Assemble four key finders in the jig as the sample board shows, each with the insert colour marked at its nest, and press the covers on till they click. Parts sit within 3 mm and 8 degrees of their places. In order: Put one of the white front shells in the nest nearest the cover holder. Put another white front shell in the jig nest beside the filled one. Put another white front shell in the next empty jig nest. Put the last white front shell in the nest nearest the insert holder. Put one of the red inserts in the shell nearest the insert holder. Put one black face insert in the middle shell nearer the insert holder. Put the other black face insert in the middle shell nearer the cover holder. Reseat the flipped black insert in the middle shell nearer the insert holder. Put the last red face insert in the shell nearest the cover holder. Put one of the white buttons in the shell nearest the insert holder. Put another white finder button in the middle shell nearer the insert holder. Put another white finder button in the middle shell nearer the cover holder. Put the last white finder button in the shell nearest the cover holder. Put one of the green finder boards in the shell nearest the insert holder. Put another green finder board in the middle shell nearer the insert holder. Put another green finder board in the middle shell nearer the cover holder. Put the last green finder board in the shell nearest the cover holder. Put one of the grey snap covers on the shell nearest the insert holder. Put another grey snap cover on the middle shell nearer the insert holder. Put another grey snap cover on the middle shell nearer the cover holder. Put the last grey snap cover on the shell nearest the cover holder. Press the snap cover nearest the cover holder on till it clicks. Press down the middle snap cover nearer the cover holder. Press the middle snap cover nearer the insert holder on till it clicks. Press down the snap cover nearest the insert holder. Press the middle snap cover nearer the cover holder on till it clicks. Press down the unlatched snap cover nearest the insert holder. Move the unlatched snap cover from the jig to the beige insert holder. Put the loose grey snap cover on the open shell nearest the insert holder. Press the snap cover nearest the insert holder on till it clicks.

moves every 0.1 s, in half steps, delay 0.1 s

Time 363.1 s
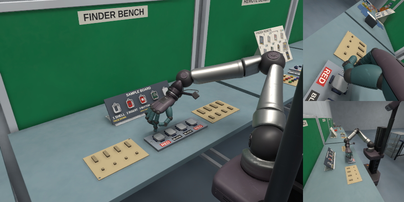C527 R505640461483598487422479441000t537563587i516558627m506546588r489545590l471546588e619576479

Rt491489497i501493498m500499492l503498483
Rt497497498i500497500r500500494l501500495
R500504498t497497498i500498500m500500499r500500495
R500512498t498498499i500501500
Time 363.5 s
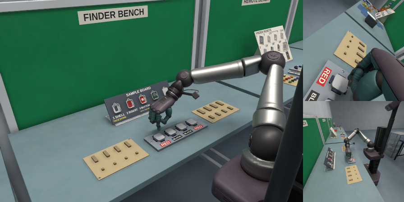C527 R505640461483598487422479441000t523546582i517549625m506544574r490540568l477538560e619576479

R502522498t499499499i500499500
R502530498t499499499
R502532498i500499500
R500530498i500499500
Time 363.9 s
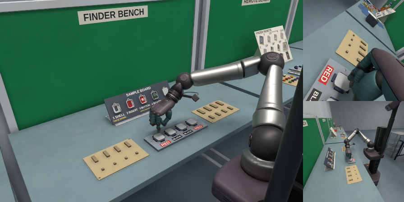C527 R505643461483598487422479441000t521544580i517548625m506544574r490540566l478538560e619577480

R500526498
R502520498
R500512498i500501500
hold
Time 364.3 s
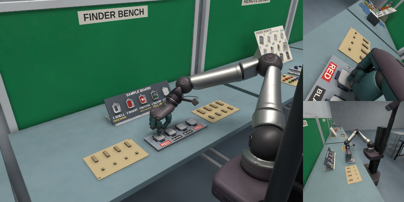C527 R505647461483598487422479441000t521544580i517547624m506544574r490540566l478538560e618579481

R498504498
R499502496
R499504496
R501508496
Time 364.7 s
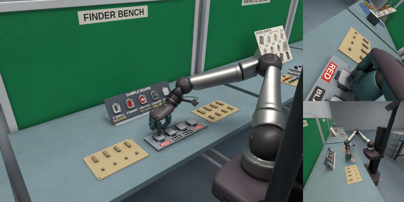C527 R505647461483598487422479441000t520543580i518545623m506544574r490540566l478538560e618580481

R500510498
R502514498
R502518498i499503501
R502520498
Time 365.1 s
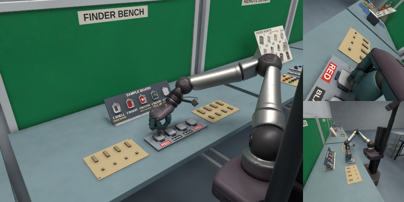C527 R504648461483598487422479442000t520543581i518544623m506544574r490540566l478538560e617580481

Ri499504501
Ri499506502
hold
Ri499507502
hold
Ri499507502
Ri498509503
